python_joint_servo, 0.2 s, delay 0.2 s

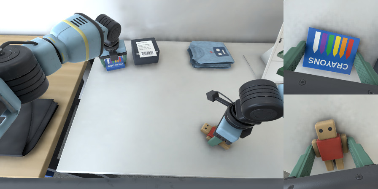R joints 124 61 -115 133 77 -73 24, 365 -252 797, -1 2 -100, 76 -65 -2, 62. L joints 112 7 -93 40 76 -71 53, 723 133 797, 25 7 -96, 28 -96 0, 90. Torso joints 367. Base. Head 0 54. Camera 201 0 1258, 58 0 -81, 0 -100 0
right.servo_j([2.170, 1.057, -2.006, 2.327, 1.350, -1.266, 0.424])
right.gripper.move(0.062)
left.servo_j([1.946, 0.121, -1.625, 0.704, 1.319, -1.245, 0.926])
left.gripper.move(0.090)
torso.move(0.367)
base.move(0.000, 0.000, 0.000)
head.move(0.001, 0.950)

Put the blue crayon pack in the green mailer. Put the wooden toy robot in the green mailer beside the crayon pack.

right.servo_j([2.176, 1.059, -2.002, 2.331, 1.358, -1.271, 0.422])
right.gripper.move(0.056)
left.servo_j([1.952, 0.127, -1.624, 0.717, 1.318, -1.252, 0.932])
left.gripper.move(0.085)
